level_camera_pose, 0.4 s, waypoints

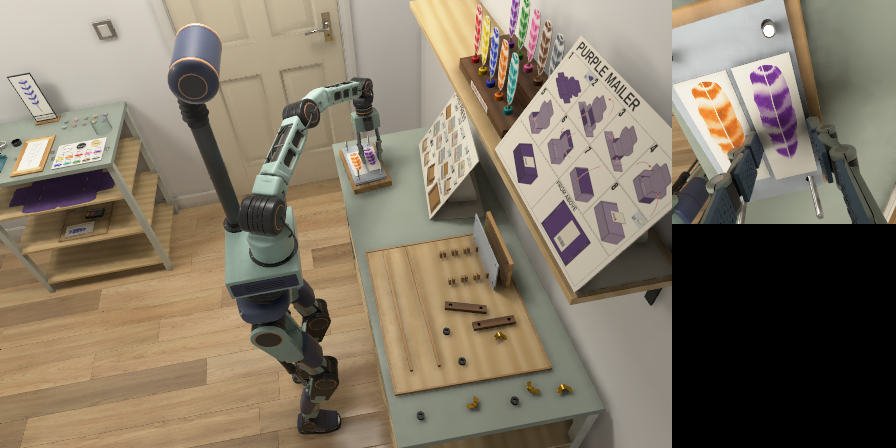R -25 1328 1561, 5 97 -22, 97 0 23, 50. Base. Camera 1399, -9 73 67, 99 12 0
R494832640505597478597500523050 B500500500

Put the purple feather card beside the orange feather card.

R494832640505597478597500523065
